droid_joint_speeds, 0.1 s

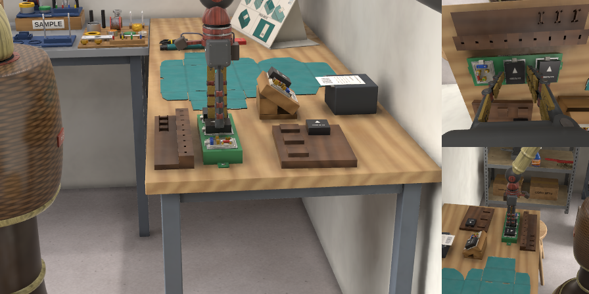R joints -2 20 37 94 0 28 -3, 560 16 71, 0 0 -100, -7 100 0, 56. Torso joints 229. Base. Camera 569 -1565 603, 0 93 -36, 100 0 -1

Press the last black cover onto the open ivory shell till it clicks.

[-0.01, 0.07, -0.12, -0.17, -0.01, 0.21, 0.82, 0.55, 0.000, 0.000, 0.000, 0.00]
